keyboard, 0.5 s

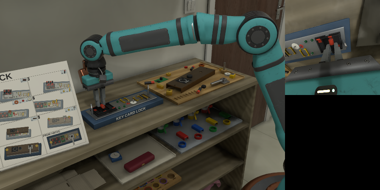R -186 522 1024, 0 100 0, -81 0 -58, 13. Base. Camera 592, -2 43 90, 100 4 0

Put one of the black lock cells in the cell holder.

> d1 f2 w1 x12
